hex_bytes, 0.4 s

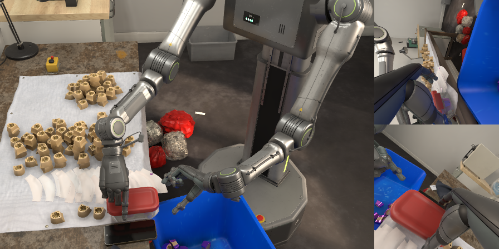R -176 1105 911, 1 100 -3, 18 -3 -98, 78, tips 18 -9 148, 18 121 149, 8 52 85, -12 48 74, -26 48 67. L -17 1106 938, -74 65 -18, 26 3 -96, 105, tips 18 6 148, 28 -117 149, 8 -118 149, -12 -48 79, -26 -47 71. Camera 1915, 2 65 76, 100 -3 0

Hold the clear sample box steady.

7FC7FF7C08008008005358008008008008008008007FB8108017FE81E80780081C800800800800800800131800800800800800800800800800800800800800800800
